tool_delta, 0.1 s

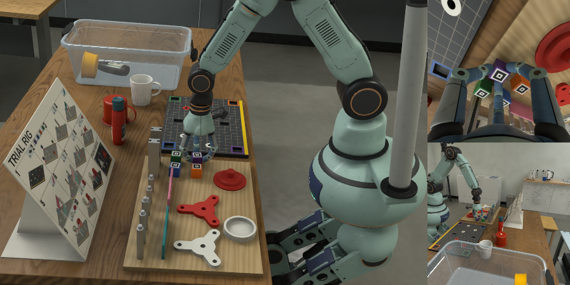R 16 816 1256, 1 100 0, 13 0 -99, 29, tips 0 -20 146, 21 11 146, -21 11 146. Base. Camera 862, 4 52 85, 100 -8 0

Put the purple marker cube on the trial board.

R500500500500500500484t500510495i485491492m515492492 B500500500
